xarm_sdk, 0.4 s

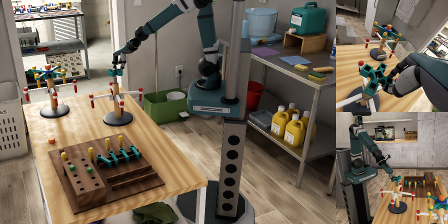R 544 19 289, 10 26 -96, 93 -37 -1, 7, tips 16 31 124, 17 61 125, 6 45 63. Base. Camera -40 1785 978, 15 -88 -46, -98 -17 0
arm.set_servo_cartesian([543.5, 18.9, 289.4, -179.6, -16.1, 68.4])
arm.set_gripper_position(62)
arm.move_thumb(15.5, 31.0, 124.2)
arm.move_index(17.3, 60.9, 125.4)
arm.move_middle(6.3, 45.0, 62.9)
base.move(0.0, 0.0, 0.0)

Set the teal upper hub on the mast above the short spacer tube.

arm.set_servo_cartesian([544.1, 21.0, 269.0, -179.9, -16.0, 68.7])
arm.set_gripper_position(0)
arm.move_thumb(17.8, 51.8, 117.2)
arm.move_index(19.3, 40.7, 117.3)
arm.move_middle(6.3, 45.1, 62.8)
